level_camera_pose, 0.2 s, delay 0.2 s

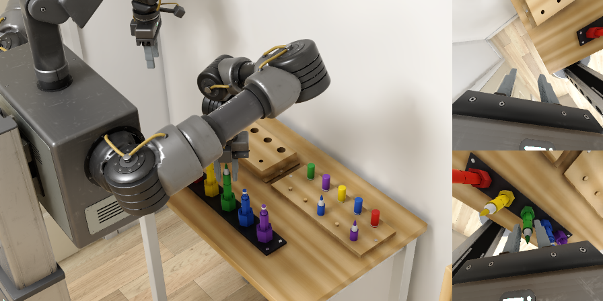R -54 1205 1369, 0 100 0, 100 0 -3, 28. L -248 1085 1720, 1 100 0, -11 0 -99, 45. Base. Camera 1316, -3 64 77, 100 5 0
R486801592500600500600500497028 L438771680501600500489500401045 B500500500

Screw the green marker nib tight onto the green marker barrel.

R487801592500600500560500580028
